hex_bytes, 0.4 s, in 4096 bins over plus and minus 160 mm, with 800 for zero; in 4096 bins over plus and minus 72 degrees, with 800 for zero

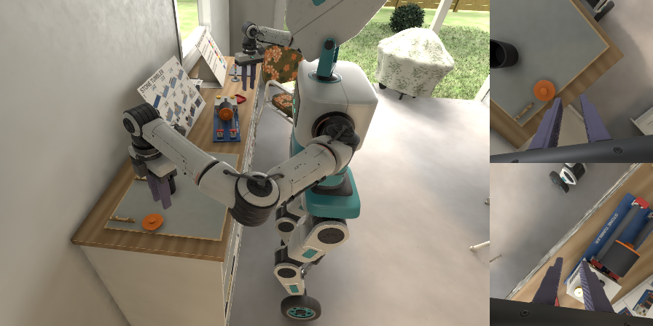R 29 573 1271, 0 100 0, -87 0 -49, 32. L -218 572 518, 0 100 0, 75 0 -66, 32. Base. Camera 750, 1 64 77, 100 -2 0

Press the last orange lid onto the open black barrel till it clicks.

800806801800800800C0E7EC71C83F8008007BABFE800800801
